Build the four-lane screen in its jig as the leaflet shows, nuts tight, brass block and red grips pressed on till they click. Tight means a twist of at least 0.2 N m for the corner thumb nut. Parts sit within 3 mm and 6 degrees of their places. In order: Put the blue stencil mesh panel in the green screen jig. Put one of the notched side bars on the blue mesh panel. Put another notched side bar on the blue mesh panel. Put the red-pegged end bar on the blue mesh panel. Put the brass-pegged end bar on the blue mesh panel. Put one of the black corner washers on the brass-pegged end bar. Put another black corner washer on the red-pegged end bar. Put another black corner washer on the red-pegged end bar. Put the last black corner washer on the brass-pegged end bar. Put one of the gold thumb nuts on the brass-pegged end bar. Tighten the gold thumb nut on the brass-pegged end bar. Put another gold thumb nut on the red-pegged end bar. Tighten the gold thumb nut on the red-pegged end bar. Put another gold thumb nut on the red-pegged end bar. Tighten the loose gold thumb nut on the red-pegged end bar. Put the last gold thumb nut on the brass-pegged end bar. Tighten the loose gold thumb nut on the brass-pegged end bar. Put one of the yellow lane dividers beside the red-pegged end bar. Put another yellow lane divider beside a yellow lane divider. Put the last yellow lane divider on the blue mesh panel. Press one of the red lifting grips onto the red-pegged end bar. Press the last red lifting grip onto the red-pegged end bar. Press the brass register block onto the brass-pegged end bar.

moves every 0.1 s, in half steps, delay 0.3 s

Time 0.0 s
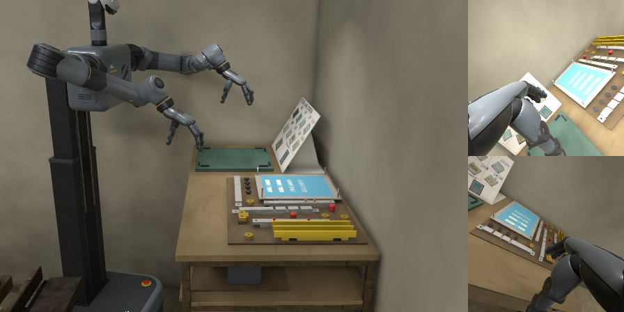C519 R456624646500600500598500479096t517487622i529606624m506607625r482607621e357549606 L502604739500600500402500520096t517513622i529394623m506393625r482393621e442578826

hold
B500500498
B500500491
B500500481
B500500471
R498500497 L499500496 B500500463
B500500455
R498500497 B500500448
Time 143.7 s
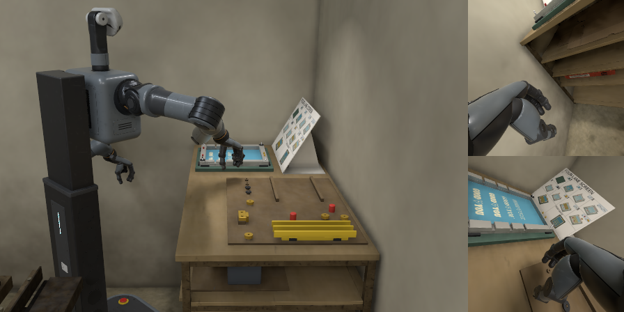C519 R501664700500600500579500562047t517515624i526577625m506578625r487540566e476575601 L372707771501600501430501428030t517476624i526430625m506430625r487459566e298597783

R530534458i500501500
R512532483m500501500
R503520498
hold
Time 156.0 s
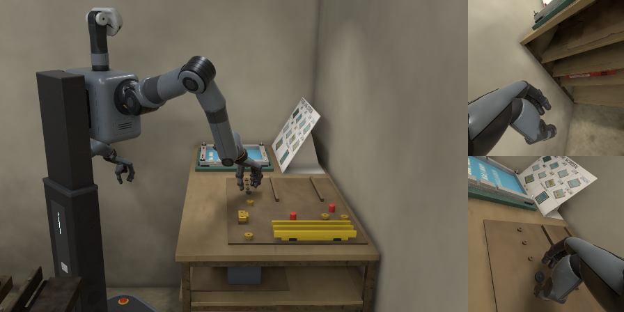C519 R514673670500600500579500562043t517517624i526577625m506577625r487540566e471557603 L372707771501600501431501428030t517476624i526430625m506430625r487459566e298597783

R500514500499500498500t500509500i499494500m500495500
Rt500503500i500496500m500496500
R498500501t500499500m500499500
Rt500503499i500496499m500497499
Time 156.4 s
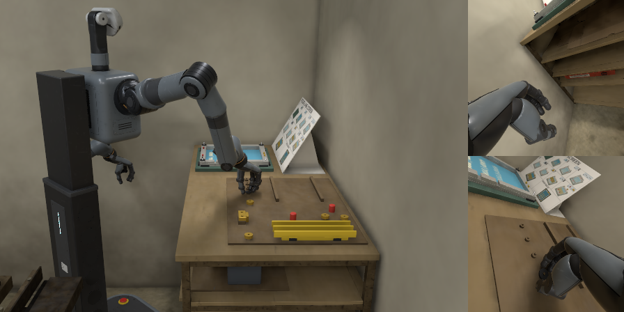C519 R514678670500600500579500562021t517528624i525565625m506566625r487540566e472562602 L372707771501600501430501428030t517476624i526430625m506430625r487459566e298597783

Rt501508497i500495498m500495498r500500497
Rt501511497i500494498
Rt501511497i499494498m500494498r500500497
Rr500500497
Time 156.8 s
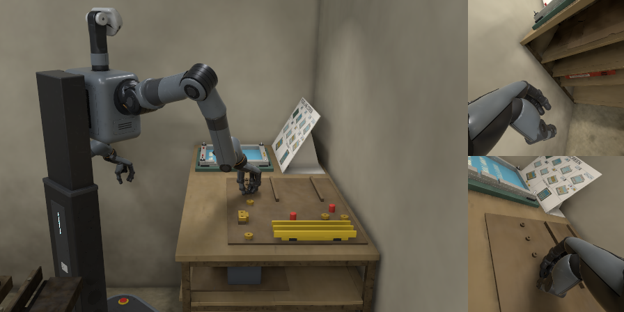C519 R514678670500600500579500562017t517529624i525562625m506563625r487540566e472563601 L372707771501600501431501428030t517476624i526430625m506430625r487459566e298597783

Rr500500497
Rr500500497
hold
Rt501506498i500496499m500496498r500501497
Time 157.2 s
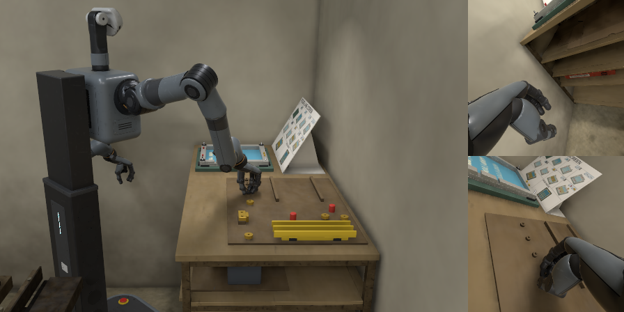C519 R514678670500600500579500562014t517531623i525561624m506562625r487540563e472563602 L372707771501600501431501428030t517476624i526430625m506430625r487459566e298597783

R500496500
R500480500
R501458504r500501499
R511438530
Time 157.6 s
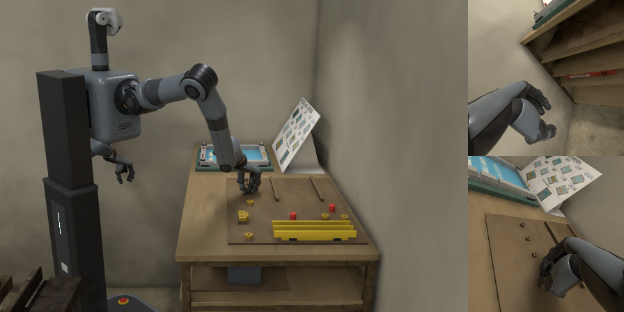C519 R514678670500600500579500562014t517531623i525561624m506562625r487540559e472563602 L372707771501600501431501428030t517476624i526430625m506430625r487459566e298597783

R520428558
R526446581500500500500i500498500r500501499
R532470595502500499500
R533486594
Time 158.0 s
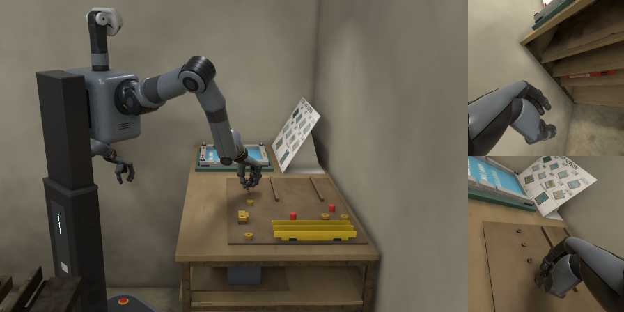C519 R516670672501600500579500562013t517531623i525560624m506562624r487542557e470556603 L372707771501600501430501428030t517476624i526430625m506430625r487459566e298597783

R533492594500502500500t500508499i500497499m500495499
R534496604t500509498i500496498m500494498
R534498616t500510498
R537500627t501509498i500497499
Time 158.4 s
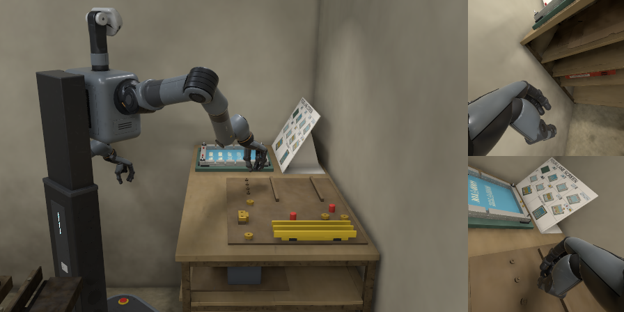C519 R522662692501600501579499562013t517531623i525560625m506562624r486543556e475570602 L372708771501600501431501428030t517476624i526430625m506430625r487459566e298597783

R538500628t501508498i500498500
R538502625t501507498m500495498
R535504615
R530508599t500506498i500498499m500496498
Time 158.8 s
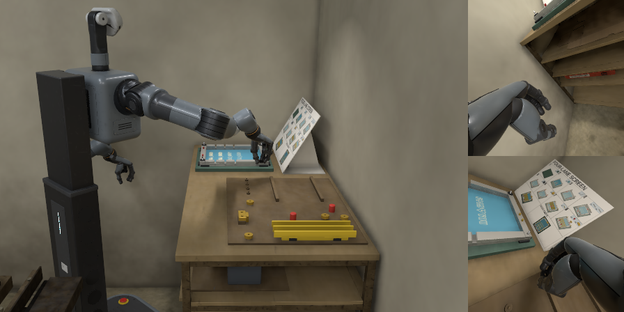C519 R530661715500600500579500561013t517532623i525559624m506562625r486543556e483600614 L372707771501600501430501428030t517476624i526430625m506430625r487459566e298597783

R521516565t500505498
R510520533t500504499
R503514510502500499500t500506499
Rt500509498i500497499m500495498
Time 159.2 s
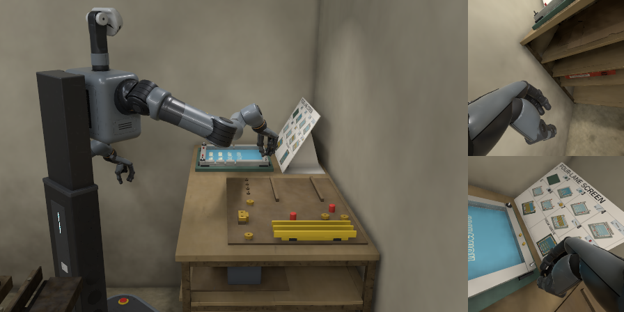C519 R538663742499600500579500561013t517531623i525560624m506562624r486543556e489612642 L372707771501600501431501428030t517476624i526430625m506430625r487459566e298597783

Rt501510497m500494498
Rt501510497
hold
Rt500508498
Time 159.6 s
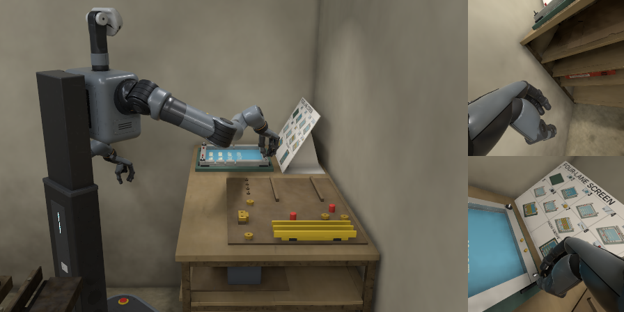C519 R539665744500600501579500561013t517531623i525559624m506562624r486543556e488613643 L372707771501600501431501428030t517476624i526430625m506430625r487459566e298597783

hold
hold
R500500503
R497502505
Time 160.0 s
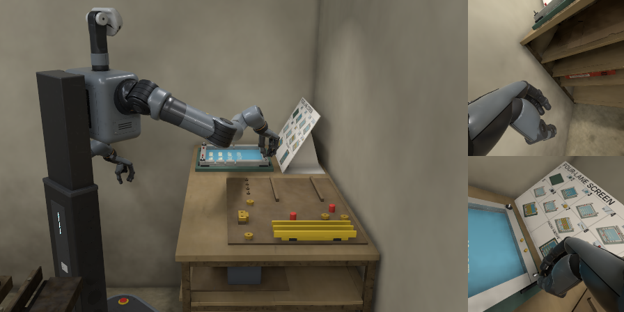C519 R539665744500600501579500561012t517532623i525559624m506562624r486543556e488614643 L372707771501600501431501428030t517476624i526430625m506430625r487459566e298597783

R493504511
R490504513
R493502511
R495502507i500498500
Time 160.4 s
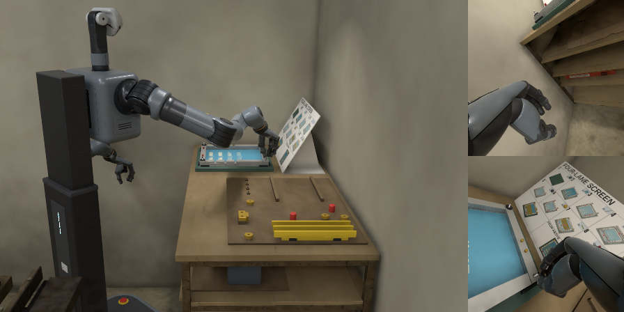C519 R539665744500600501579500561013t517531623i525559624m506562624r486543556e488614644 L372707771501600501430501428030t517476624i526430625m506430625r487459566e298597783

hold
Rt501508498
hold
Rt500506498m500494498
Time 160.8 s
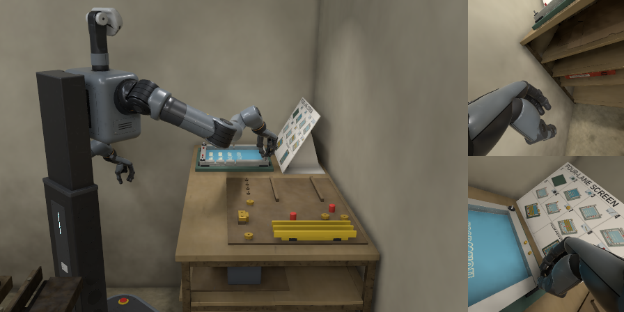C519 R537666747500600501579500561013t517531623i525559624m506562624r486543556e488615645 L372707771501600501431501428030t517476624i526430625m506430625r487459566e298597783

Rm500495498
R500504500e503494500
R500508500
R500508500t501507498
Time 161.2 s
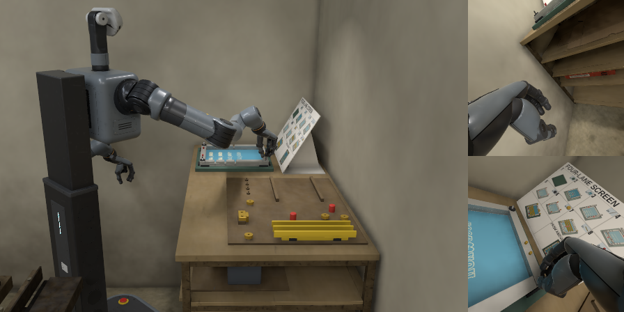C519 R537666747500600501579500561013t517531623i525560625m506562624r486543556e488615645 L372707771501600501431501428030t517476624i526430625m506430625r487459566e298597783

R500510500t501508498m500494498
R500512500
R499512498
R499510498
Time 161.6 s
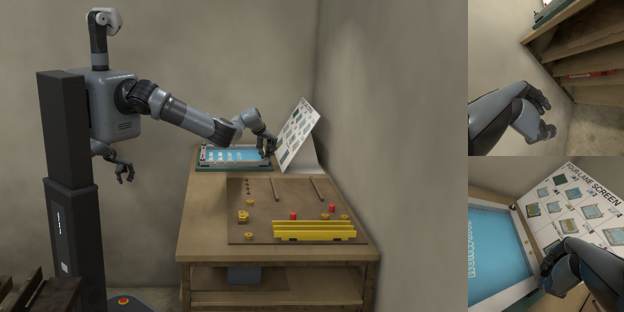C519 R537668747500600501579500561013t517531623i525559625m506562624r486543556e488614646 L372707771501600501431501428030t517476624i526430625m506430625r487459566e298597783

hold
hold
Rt500505499m500496499
R500500500t500501500i500499500m500499500
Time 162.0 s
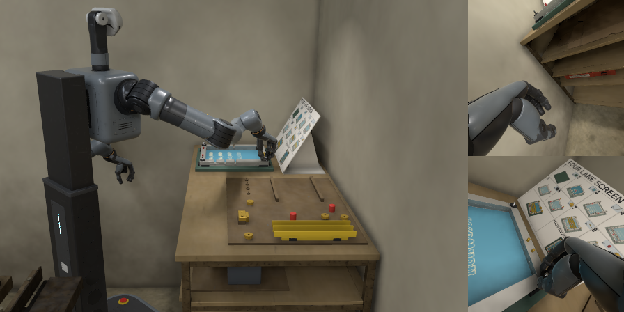C519 R537670747500600501579500561013t517531623i525559624m506562625r486543556e488615646 L372707771501600501431501428030t517476624i526430625m506430625r487459566e298597783

Rt500499500i500501500m500501500
Rt500499500i500502500m500502500
Rt500498500i500503500m500502500
R500496500t500497500i500503500m500503500
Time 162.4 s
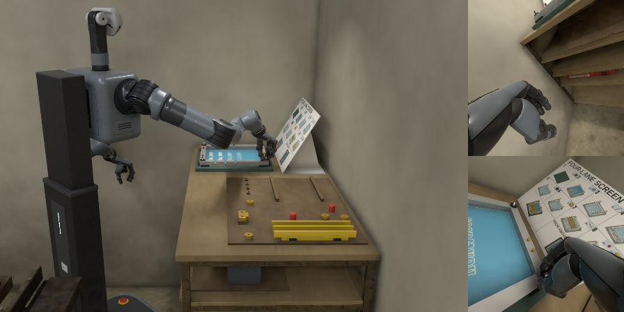C519 R537670747500600501579499561014t517530623i525559625m506562625r486543556e488615646 L372707771501600501431501428030t517476624i526430625m506430625r487459566e298597783

R500482500t500492500i501510500m500507500r500499502
R501466494500502500500t500487500i501515500m500512500r500498506
R493466459500514500500i501514500m500512500r500497507
R488474420500530500500r500499506
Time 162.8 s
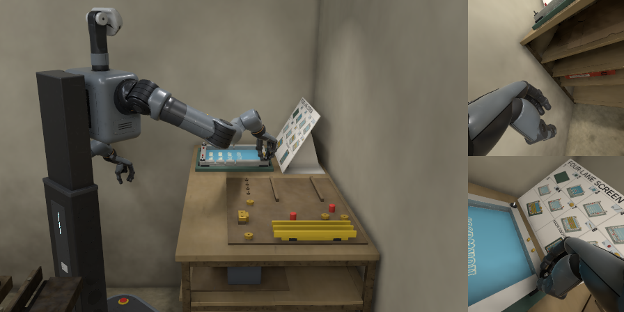C519 R537669747500600501579500561020t517528623i525563625m506565625r486543556e488615646 L372707771501600501431501428030t517476624i526430625m506430625r487459566e298597783

R484486393500538500500r500500505
R484494380498540501500e485478407
R481498377498542501500e482470410
R483498378498544501500e477464413
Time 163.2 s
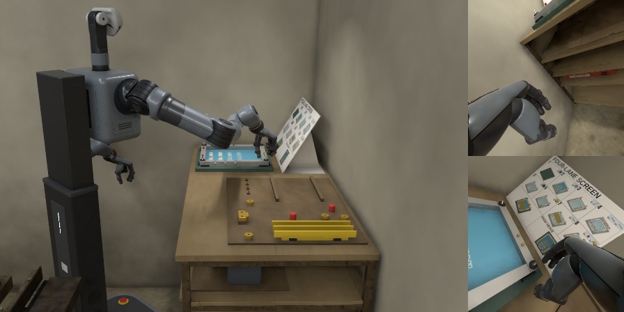C519 R535662735500600501587499549045t517516623i526578625m506578625r487540564e488613638 L372708771501600500431501428030t517476624i526430625m506430625r487459566e298597783

R483498378498546501500
R481498377498548501500
R481500377498548501500
R481500377498550501500
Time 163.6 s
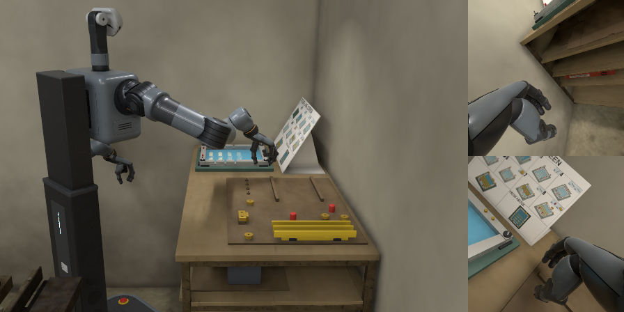C519 R531662709500600501598499519046t517515623i526578625m506578625r487540566e483607618 L372707771501600501430501428030t517476624i526430625m506430625r487459566e298597783

R481500377497552500500
R483500378497552500500e471414457
R483502386498548501500e465440459 Le500500500
R483502391498546501500e453492453 Le500500500
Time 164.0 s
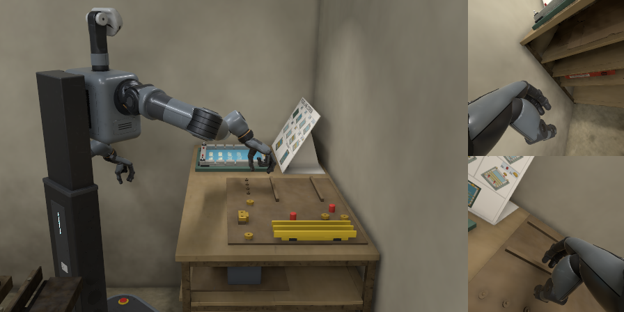C519 R527662679501600501597499477046t517515623i526578625m506578625r487540566e475592599 L372707771501600501430501428030t517476624i526430625m506430625r487459566e298597783

R483502386498548501500e439528446
R485500379498552501500e432534447
R483500376497554500500e427532450
R482502374497552500500e429528459
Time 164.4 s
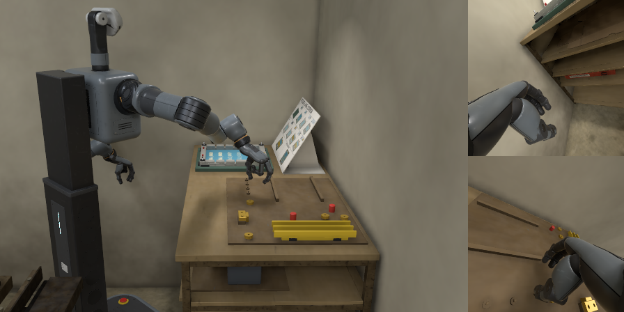C519 R523662658501600501586500449046t517515623i526578625m506578625r487540566e468585592 L372708771501600501431501428030t517476624i526430625m506430625r487459566e298597783

R482504374497550500500e427522463
R482504374498550501500e431522471
R483504376498550501500
R483504376497548500500e432542485
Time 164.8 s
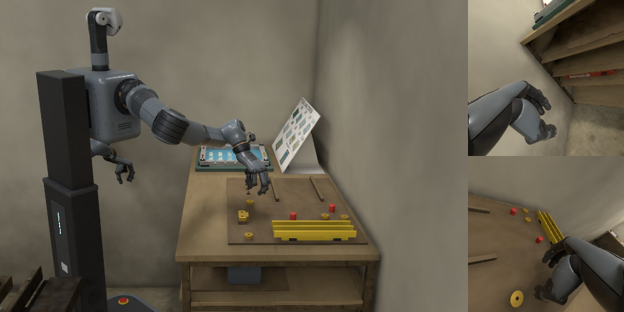C519 R520662631501600501560500420046t517515623i526578625m506578625r487540566e452592581 L372708771501600501431501428030t517476624i526430625m506430625r487459566e298597783

R483508376497544500500e436540490
R481512377500542500500e448520493
R482518387500540500500e462508494
R484528403497534500500
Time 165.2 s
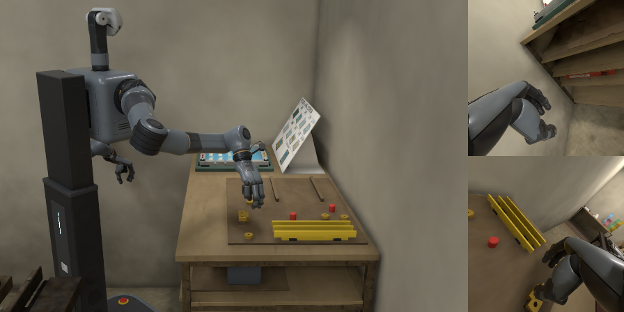C519 R516662604501600500528500404046t517515623i526578625m506578625r487540566e437599576 L372707771501600501431501428030t517476624i526430625m506430625r487459566e298597783

R490534436497524500500
R496534472498514501500
R501524494499506498500
R501510502499502498500
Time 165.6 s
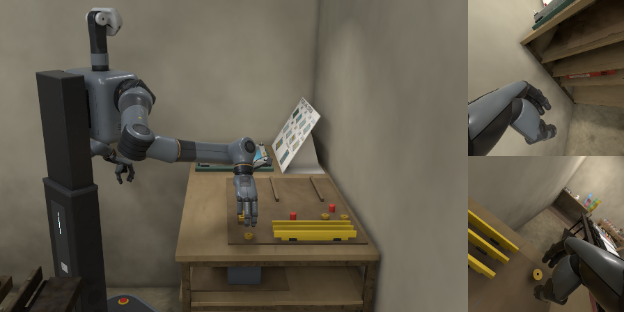C519 R512667581501600500501500400046t517515623i526578625m506578625r487540566e428602575 L372707771501600501430501428030t517476624i526430625m506430625r487459566e298597783

hold
hold
hold
R500504500t500502501i500499500m500498500
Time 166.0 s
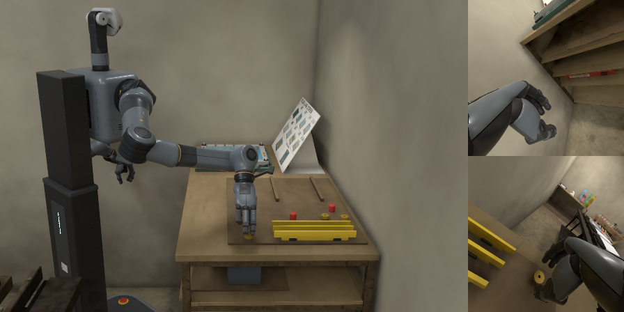C519 R512672580501600499496500400046t517515623i526578625m506578625r487540566e428605576 L372707771501600501431501428030t517476624i526430625m506430625r487459566e298597783

R500510500t500506501i500495500m500494500
R499518498
R497524500t500505500i500495500m500494500
R500520500t500505500i500495500m500494500
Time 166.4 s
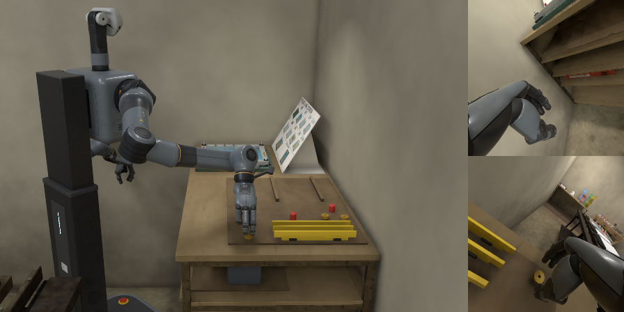C519 R512672579501600499497499400045t517516624i526578625m506577625r487540566e428605576 L372707771501600501431501428030t517476624i526430625m506430625r487459566e298597783

R500514500t500505500i500495500m500494500
R500508500t500505500i500495500m500494500
Rt500505500i500495500m500494500
Rt500505500i500495500m500494500
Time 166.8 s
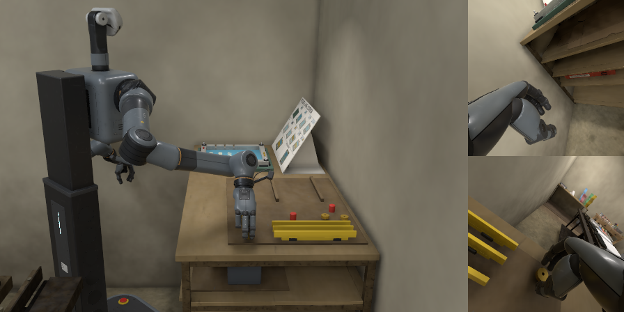C519 R512676579501600499496499400031t517523624i526571625m506569625r487540566e428606576 L372707771501600501431501428030t517476624i526430625m506430625r487459566e298597783

Rt500506500i500495500m500494500
Rt500502499i500499500m500498499
Rt500507498i500498499m500497498
Rt501512496i500496498m500495497r500500497
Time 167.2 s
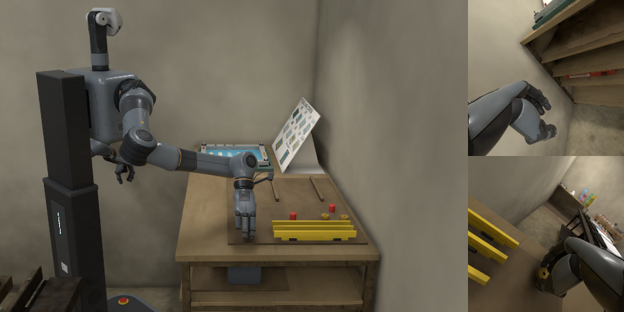C519 R512677579501600499496499400021t517527624i525566625m506563625r487540566e428607576 L372707771501600501431501428030t517476624i526430625m506430625r487459566e298597783

Rt501515496i500494498m500493497
Rr500500497
Ri499493498r500500497
R500496500r500500497
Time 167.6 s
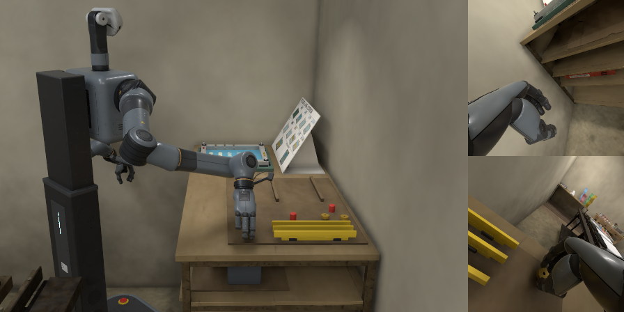C519 R512677579501600499497499400018t517529624i525565624m506563625r487540565e428607576 L372707771501600501431501428030t517476624i526430625m506430625r487459566e298597783

R500482500500498500500r500500497e499486496
R499464506500492500500e492482493
R504442528500478500500r500501497e482498496
R508428555500464500500e483504498
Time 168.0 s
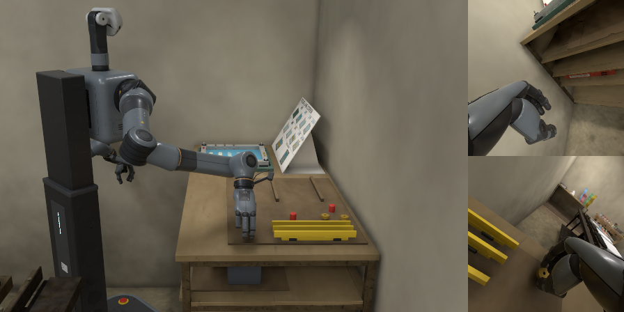C519 R512677579501600500497500400018t517529623i525565624m506563625r487540561e428607576 L372707771501600501431501428030t517476624i526430625m506430625r487459566e298597783

R513440587500454500500e495514504
R517462609500448500500r500501498e515510506
R520478619500444500500e532496505
R520486622500442500500e537486501
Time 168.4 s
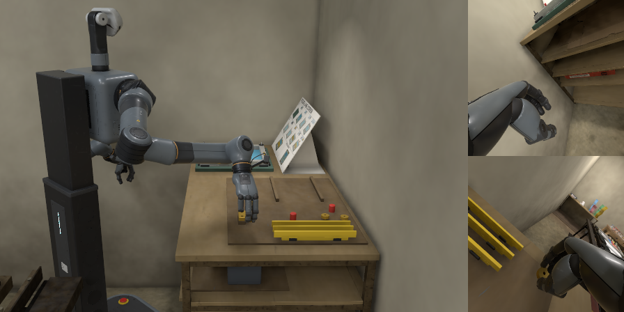C519 R513664588501600499517499401018t517529623i525565624m506563625r487541558e425605575 L372707771501600501430501428030t517476624i526430625m506430625r487459566e298597783

R519490623501440502500e547480504
R517492622501438502500
R519494623503436500500
R519496623503434500500e555482515
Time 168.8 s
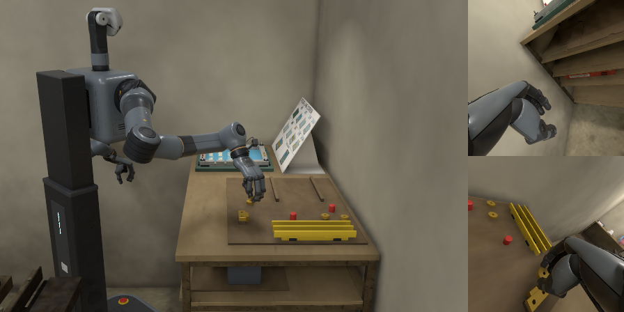C519 R517659614501600499556499417018t517529623i525565624m506563625r486542556e431605576 L372707771501600501431501428030t517476624i526430625m506430625r487459566e298597783

R519498623502434499500e561476518
R519498623502434499500e563478524
R519498623503432500500e565476530
R519498623503432500500e567472536
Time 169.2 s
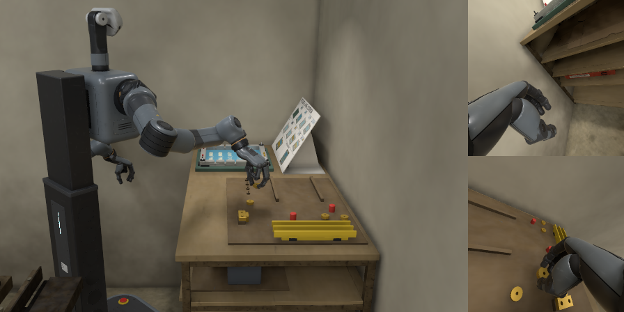C519 R521658641501600499589499454018t517529623i525565624m506563625r486542556e443601579 L372707771501600501431501428030t517476624i526430625m506430625r487459566e298597783

R519500623503432500500e570468544
R519500623503434500500e575460553
R520498625503434500500e569474558 Le497500500
R521496623503434500500e555526556
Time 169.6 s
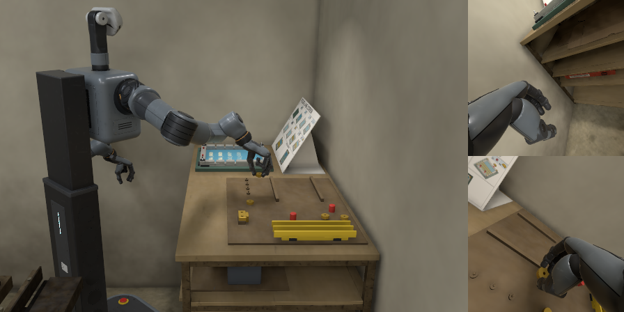C519 R525658668501600500600499503018t517529623i525565624m506563625r486542556e458595585 L372707771501600501431501428030t517476624i526430625m506430625r487459566e298597783

R520496625504436502500e547558560
R518502626504438502500e548564574
R518500626503440500500
R518500626503442500500
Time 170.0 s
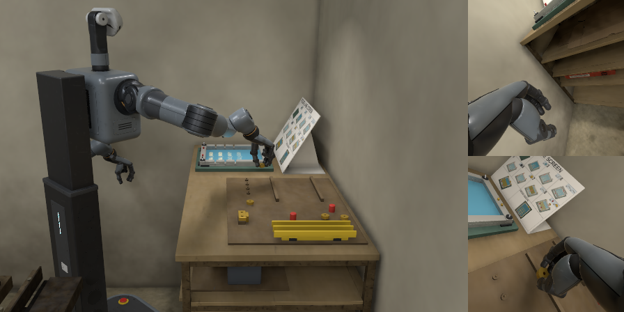C519 R529658695500600499586500550018t517529623i525565624m506563625r486542556e473592597 L372707771501600501430501428030t517476624i526430625m506430625r487459566e298597783

R520500628503444500500
R520500625504446499500
R518502616504452499500
R516504600502460499500
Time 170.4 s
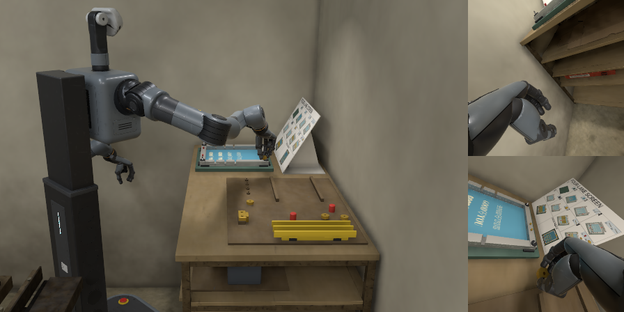C519 R533658722499600500556501583018t517529623i525565624m506563625r486542556e484604616 L372707771501600501430501428030t517476624i526430625m506430625r487459566e298597783

R508510565502472499500
R504516530502484499500
R502512509502492499500
hold
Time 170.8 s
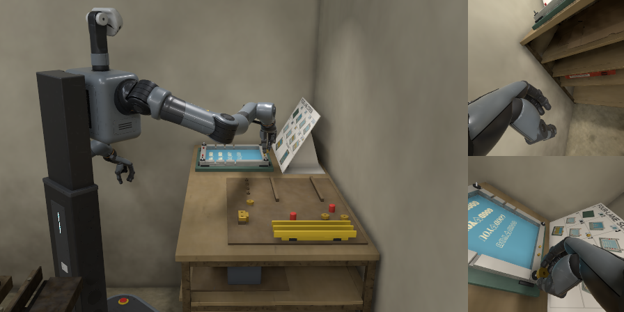C519 R537659745499600500526500597018t517529623i525565624m506563625r486542556e490609640 L372707771501600501431501428030t517476624i526430625m506430625r487459566e298597783

hold
hold
hold
R500502500
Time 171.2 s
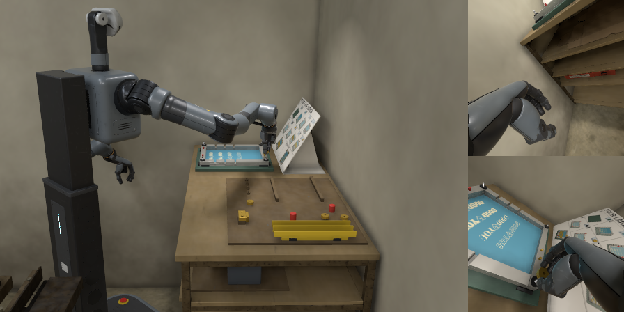C519 R537661747500600501520499598018t517529623i525565624m506563625r486542556e490610646 L372707771501600501431501428030t517476624i526430625m506430625r487459566e298597783

R500504497
R502508496501502502500
R503510495
R503510495
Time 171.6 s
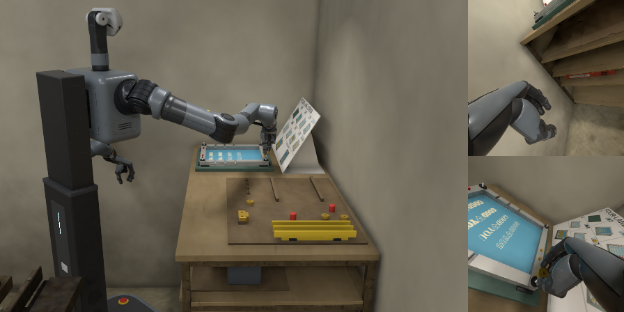C519 R537661747500600501520499598018t517529623i525565624m506563625r486542556e490610645 L372707771501600501431501428030t517476624i526430625m506430625r487459566e298597783

R502506496
hold
R500500500
hold
